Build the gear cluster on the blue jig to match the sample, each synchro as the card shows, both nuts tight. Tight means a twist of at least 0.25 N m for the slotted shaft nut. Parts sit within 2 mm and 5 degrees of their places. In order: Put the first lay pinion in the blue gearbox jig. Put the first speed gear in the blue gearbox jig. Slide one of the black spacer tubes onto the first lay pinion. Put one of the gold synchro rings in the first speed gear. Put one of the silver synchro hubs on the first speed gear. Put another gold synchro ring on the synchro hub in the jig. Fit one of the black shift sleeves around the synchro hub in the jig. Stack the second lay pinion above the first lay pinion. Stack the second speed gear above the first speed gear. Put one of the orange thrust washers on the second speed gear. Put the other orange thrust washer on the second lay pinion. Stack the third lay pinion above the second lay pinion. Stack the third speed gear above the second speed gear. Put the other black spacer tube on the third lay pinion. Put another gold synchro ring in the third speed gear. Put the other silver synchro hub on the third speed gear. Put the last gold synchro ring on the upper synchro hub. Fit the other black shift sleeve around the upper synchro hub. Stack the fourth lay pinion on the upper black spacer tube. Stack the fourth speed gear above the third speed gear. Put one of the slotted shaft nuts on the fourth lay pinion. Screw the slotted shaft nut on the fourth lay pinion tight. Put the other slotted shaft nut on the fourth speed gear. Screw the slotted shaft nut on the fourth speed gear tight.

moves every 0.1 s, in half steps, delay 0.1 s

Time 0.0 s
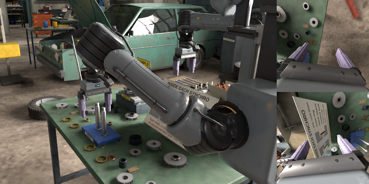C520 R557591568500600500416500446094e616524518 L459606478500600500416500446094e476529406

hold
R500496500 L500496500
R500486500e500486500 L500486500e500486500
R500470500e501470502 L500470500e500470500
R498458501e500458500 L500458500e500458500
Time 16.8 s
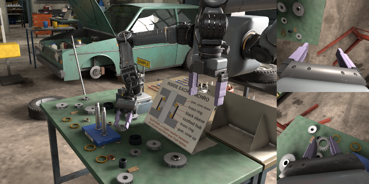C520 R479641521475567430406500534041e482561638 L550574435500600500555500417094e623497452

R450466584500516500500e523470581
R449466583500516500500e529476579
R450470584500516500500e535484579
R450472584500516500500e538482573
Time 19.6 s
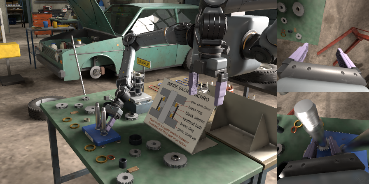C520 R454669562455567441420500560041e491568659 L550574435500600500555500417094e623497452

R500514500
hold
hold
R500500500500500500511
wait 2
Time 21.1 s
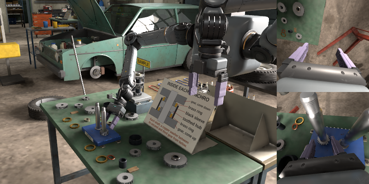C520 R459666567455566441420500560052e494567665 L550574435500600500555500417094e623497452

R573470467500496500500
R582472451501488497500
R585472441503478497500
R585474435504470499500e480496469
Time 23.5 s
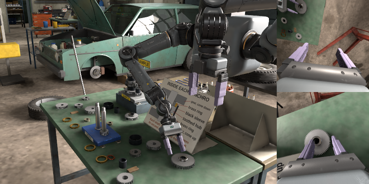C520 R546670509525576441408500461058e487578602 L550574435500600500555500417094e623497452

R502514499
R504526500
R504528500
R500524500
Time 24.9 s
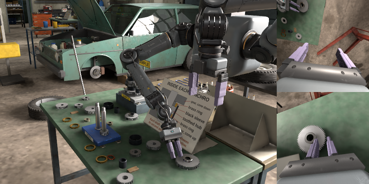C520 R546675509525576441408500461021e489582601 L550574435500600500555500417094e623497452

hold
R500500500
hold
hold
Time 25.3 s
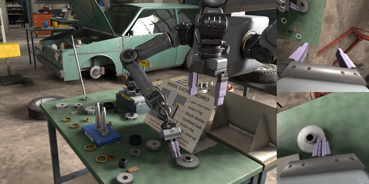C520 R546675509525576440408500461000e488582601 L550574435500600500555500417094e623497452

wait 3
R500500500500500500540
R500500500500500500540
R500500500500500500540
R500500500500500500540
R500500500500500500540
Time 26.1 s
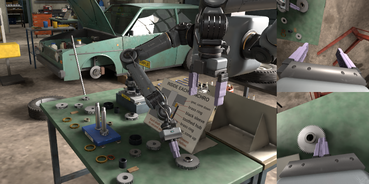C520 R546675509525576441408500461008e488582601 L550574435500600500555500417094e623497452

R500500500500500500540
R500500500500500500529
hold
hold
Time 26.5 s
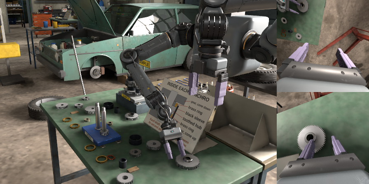C520 R546675509525576441408500461058e488582601 L550574435500600500555500417094e623497452

hold
R500494500
R500480500
R498472501
R498474501
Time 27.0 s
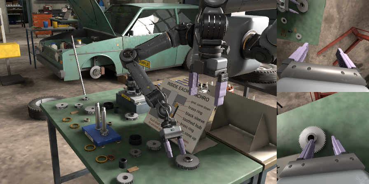C520 R546673509525576440408500461058e488581602 L550574435500600500555500417094e623497452

R500482500
hold
hold
hold
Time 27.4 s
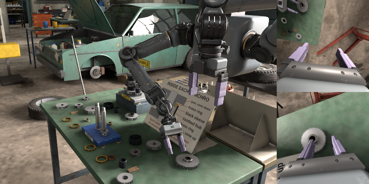C520 R546669509525576441408500461058e487578602 L550574435500600500555500417094e623497452

R512494498500492500500
R526490495502484499500
R537486491502478499500
R543486490500474500500e505482462
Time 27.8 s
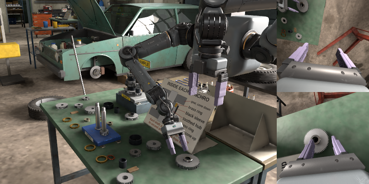C520 R550668508530577443411500454058e487577600 L550574435500600500555500417094e623497452

R546492492500472500500
R540498492500474500500
R528506496500476500500
R517512500500482500500
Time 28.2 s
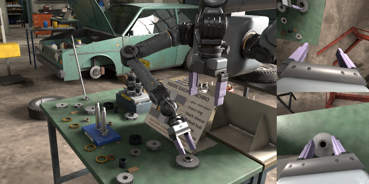C520 R559667506541577450422500437058e489575592 L550574435500600500555500417094e623497452

R506514500500490500500
R502512499
hold
hold
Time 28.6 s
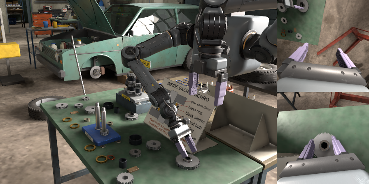C520 R560669506544577453427500432058e490575589 L550574435500600500555500417094e623497452

hold
R498514501
R496528501
R499530503
R498522501
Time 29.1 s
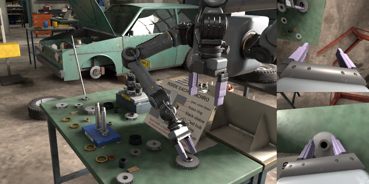C520 R560672507544577453427500432058e491577589 L550574435500600500555500417094e623497452

R500512500
hold
R498500501
R498500501500500500460
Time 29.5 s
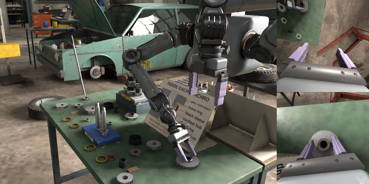C520 R560675507544577453427500432058e492579589 L550574435500600500555500417094e623497452

R500500500500500500460
R500500500500500500460
hold
R500500500500500500460
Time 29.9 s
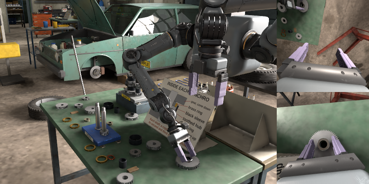C520 R560675507544577453427500432054e492579589 L550574435500600500555500417094e623497452

R500500500500500500460
hold
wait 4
R500480500
R500458500
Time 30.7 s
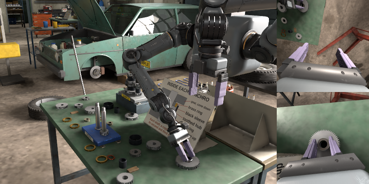C520 R560675507544577453427500432041e492579589 L550574435500600500555500417094e623497452

R500430494
R497414497
R488416502498502501500
R476428511500506500500
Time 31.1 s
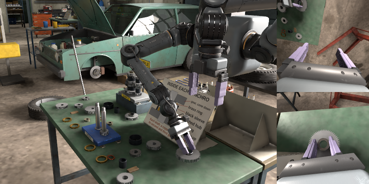C520 R559661507543577453426500432041e487569592 L550574435500600500555500417094e623497452

R456438525499510498500
R437442536497514499500e471456572
R423448545497514499500e474452584
R422452548499514498500
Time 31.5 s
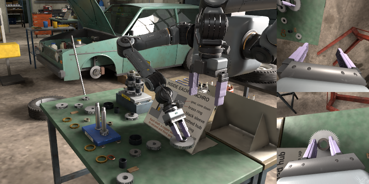C520 R551651512540577450422500438041e483562601 L550574435500600500555500417094e623497452

R419458547500514500500
R417462547498514501500
R418462549497514499500
R416464550499514498500
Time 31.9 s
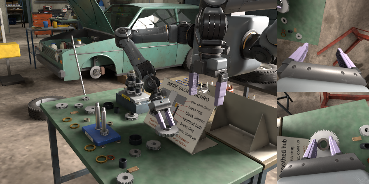C520 R533642523534577446416500446041e479554621 L550574435500600500555500417094e623497452

R416466550500514500500e509470588
R414468551498514501500e517470586
R414468551498512501500
R412470551500514500500
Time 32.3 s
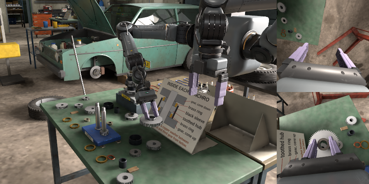C520 R515635534529577443410500456041e481548640 L550574435500600500555500417094e623497452

R414474551500514500500
R414474551498514501500
R412476551498514501500
R410478552500514500500
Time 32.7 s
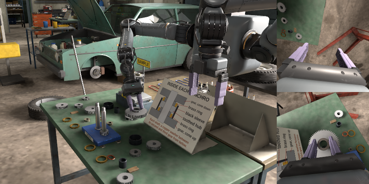C520 R497630546523577440406500465041e487546656 L551574435500600500555500417094e623497452

R410480552500514500500
R413482553498514501500
R411484554498514501500e521494535
R411488554500514500500e515492524
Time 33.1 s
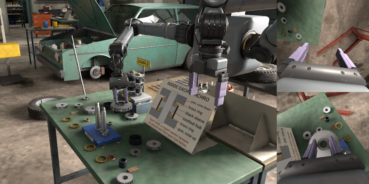C520 R478627557516577438403500475041e492546666 L550574435500600500555500417094e623497452

R411488554500514500500
R413492553498514501500
R419496551498514501500
R429496543501514502500
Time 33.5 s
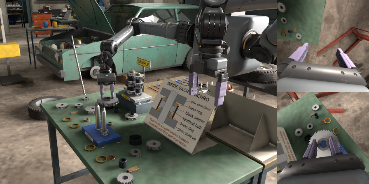C520 R459626569510577437401501485041e495545670 L550574435500600500555500417094e623497452

R444496533501512502500
R460498523500508500500
R479500512
R492500503498502501500
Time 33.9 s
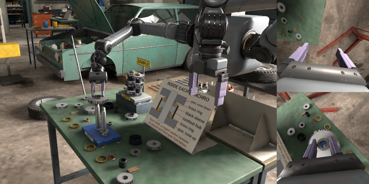C520 R446627577504577436400500494041e495546671 L551574435500600500555500417094e623497452

hold
R499496503
hold
hold
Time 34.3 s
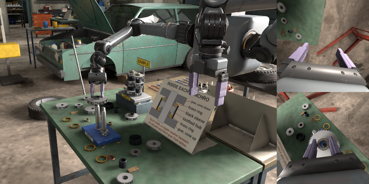C520 R446628577503577436400500495041e495546671 L551574435500600500555500417094e623497452

hold
hold
R497492499
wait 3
R496502501
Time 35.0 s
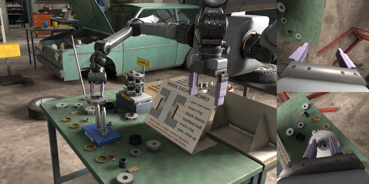C520 R445628577503577436400500495041e495546671 L551574435500600500555500417094e623497452

R496514501
R496518501
R498518501
R496526501
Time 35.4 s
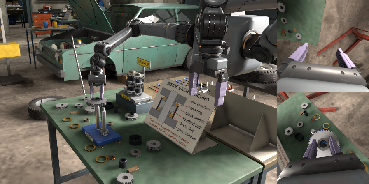C520 R445631577504577436400500495041e495547670 L551574435500600500555500417094e623497452

R499540503
R499556503e490512484
R497574503e486524480
R498586501e487536475
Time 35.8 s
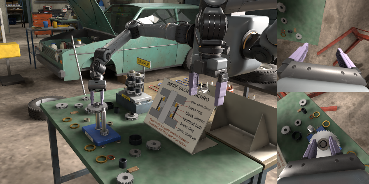C520 R445641577504576436400501494041e493549667 L551574435500600500555500417094e623497452

R497588499e485542471
R496578501e488538473
R496560501
R496540501
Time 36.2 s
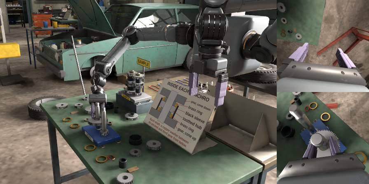C520 R445661577504577436400500495041e489558660 L551574435500600500555500417094e623497452

R498524501
R496508501
hold
hold
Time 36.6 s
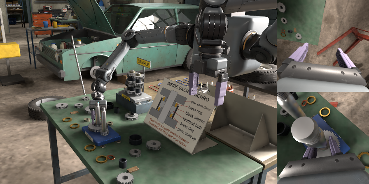C520 R445668577503577436400500495041e488562657 L551574435500600500555500417094e623497452

R497498499500500500510
hold
hold
hold
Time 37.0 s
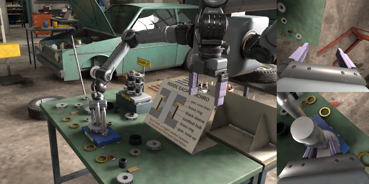C520 R445668577503577436400500495041e488562657 L550574435500600500555500417094e623497452

hold
hold
R504500505
R502482510
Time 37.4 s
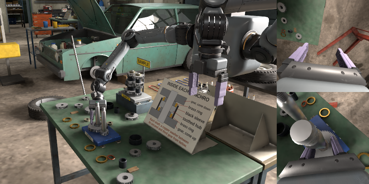C520 R445668577503577436400500495051e488562657 L550574435500600500555500417094e623497452

R498462518
R497438527
R499420532500498500500
R500410534
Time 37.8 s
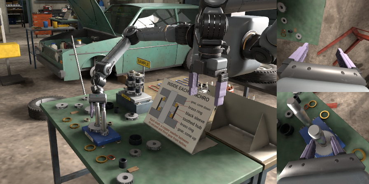C520 R444657581503577436400500495051e491558663 L550574435500600500555500417094e623497452

R502406533502496499500
R507408519
R513416495502496499500
R524432461502494499500
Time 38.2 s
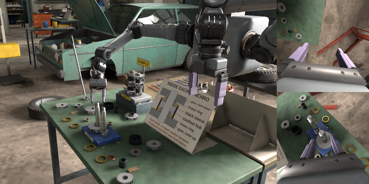C520 R445637587504577436400499493051e497550673 L550574435500600500555500417094e623497452

R533450434e490480484
R538466413502496499500e478480470 Le500498500
R540482406502496499500
R541492404502496499500
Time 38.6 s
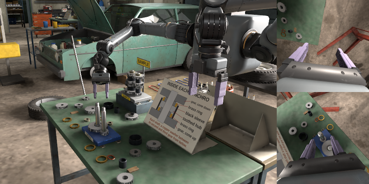C520 R453627571506578438401499489051e495546671 L550574435500600500555500417094e623496452

R541496402
R538504401502496499500
R539506403
R539510403500496500500e469500426
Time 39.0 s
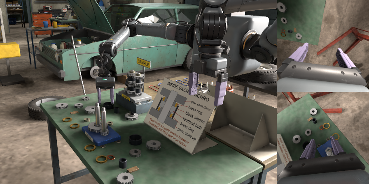C520 R462627550509579439401500486051e488546658 L550574435500600500555500417094e623497452

R539514403500496500500e471496417
R537520403e475506415
R536524406501498502500
R537532410503496501500
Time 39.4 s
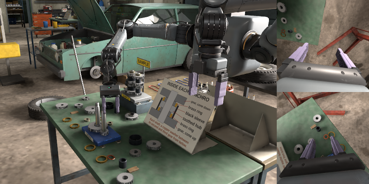C520 R470631528510579440401500484051e482546640 L550574435500600500555500417094e623497452

R535540410
R533550415500496500500
R531560422500496500500
R526574433501498502500
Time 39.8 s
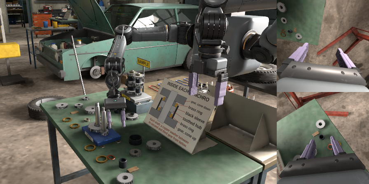C520 R478641509512580441402501481051e479552620 L550574435500600500555500417094e623497452

R520584446501498502500
R515586465501496502500
R509582479500496500500
R503568490
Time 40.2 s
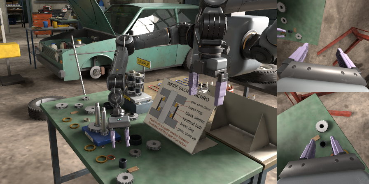C520 R482659498513581442402500479051e482563605 L550574435500600500555500417094e623497452

R501548497501498502500
R498528501
R498514501
R500506500
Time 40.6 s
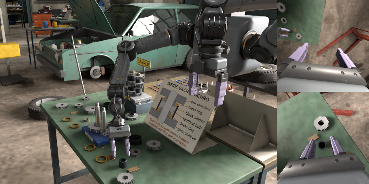C520 R482668498513581443403500477051e485570600 L550574435500600500555500417094e623497452

hold
hold
R506504504e499494496
R511510507e499498498
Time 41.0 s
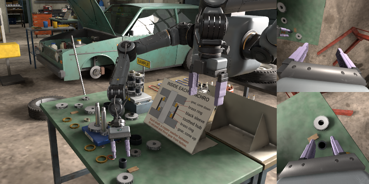C520 R483669497513581442403500477051e485570600 L550574435500600500555500417094e623497452

R510520505e503510497
R505528502e506520493
R500524500
R498518501
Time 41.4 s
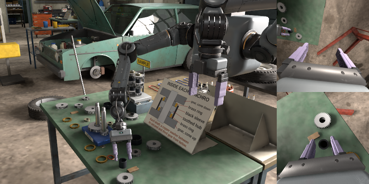C520 R484673498513581443403500477051e485572599 L550574435500600500555500417094e623497452

R500510500502500499500
hold
hold
R501500502500500500460
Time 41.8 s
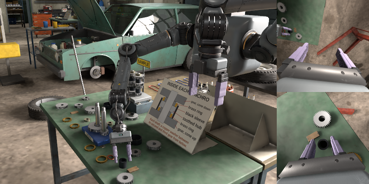C520 R484675498513581443403500477051e486573598 L550574435500600500555500417094e623497452

R501500502500500500460
R500500500500500500460
hold
R500500500500500500460
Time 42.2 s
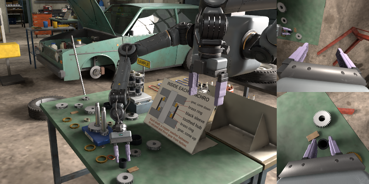C520 R484675498513581443403500477035e486573598 L550574435500600500555500417094e623497452

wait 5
R501502502
hold
hold
R501484502
R501466502500502500500
R497454497498510501500
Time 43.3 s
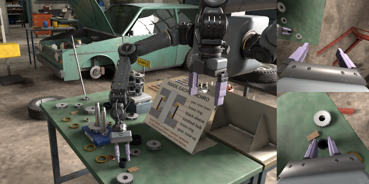C520 R484674499513581443403500478035e486573599 L550574435500600500555500417094e623497452

R494454502500518500500
R489456517500526500500
R482458532500532500500
R473452548500534500500
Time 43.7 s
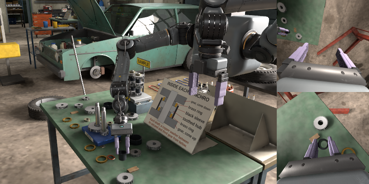C520 R483664500506581442400500490035e483567605 L550574435500600500555500417094e623497452

R469448560500534500500
R465446568500534500500
R465446573500534500500
R464446575499534498500
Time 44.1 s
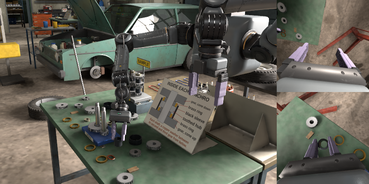C520 R477653513490581442401500517035e480562620 L550574435500600500555500417094e623497452

R464446575499534498500
R464448575500534500500e507468566
R464448575500534500500e511468560
R463450578502534499500e513472559
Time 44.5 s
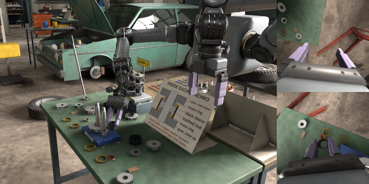C520 R469641530476581446409500542035e481555637 L550574435500600500555500417094e623497452

R463452580502534499500e515474558
R463452580500536500500
R464458577500536500500
R467466572500534500500
